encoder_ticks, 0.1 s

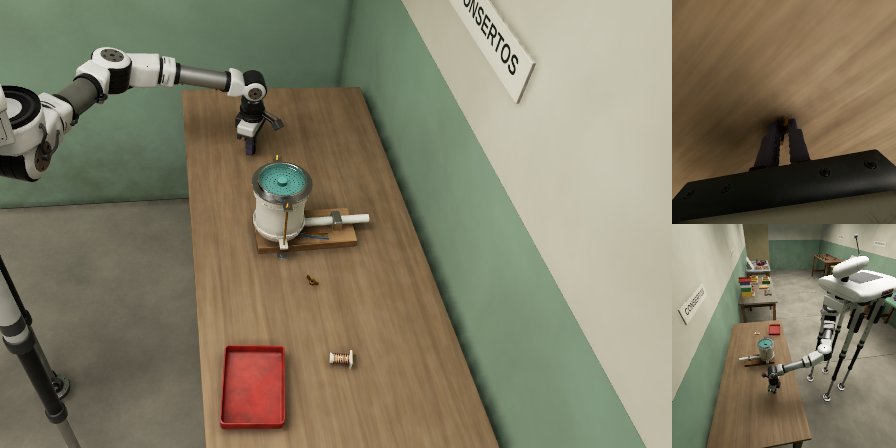R joints -48 85 102 67 90 77 29, 846 162 15, 0 1 -100, -75 -67 -1, 13. Torso joints 676. Base. Camera 182 -1041 1200, 45 52 -73, 83 -54 13
1499,3018,3211,2814,3074,2926,2374,13,676,0,0,2048

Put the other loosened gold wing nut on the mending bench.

1497,3014,3202,2817,3083,2931,2372,25,675,0,0,2048
